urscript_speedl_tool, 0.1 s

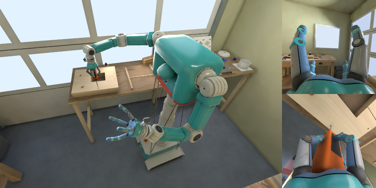R -373 690 918, -3 100 -2, 99 3 14, 35, tips 0 -24 122, 25 0 121, 0 24 121, -24 0 122. L -96 491 318, -85 -51 -7, 33 -65 69, 126, tips 0 73 123, 73 0 123, 0 -73 123, -73 0 123. Base. Camera 910, 2 70 71, 100 -3 0

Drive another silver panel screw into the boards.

speedl(in_tool([0.004, 0.001, 0.002, -0.01, 0.00, -0.04]), a=5) # right
rq_move(215) # right
set_thumb([0.000, 0.000, 0.000]) # right
set_index([0.000, 0.000, 0.000]) # right
set_middle([0.000, 0.000, 0.000]) # right
set_ring([0.000, 0.000, 0.000]) # right
speedl(in_tool([0.000, 0.000, 0.000, 0.00, 0.00, 0.00]), a=5) # left
rq_move(0) # left
set_thumb([0.000, 0.000, 0.000]) # left
set_index([0.000, 0.000, 0.000]) # left
set_middle([0.000, 0.000, 0.000]) # left
set_ring([0.000, 0.000, 0.000]) # left
set_base([0.000, 0.000, 0.00])
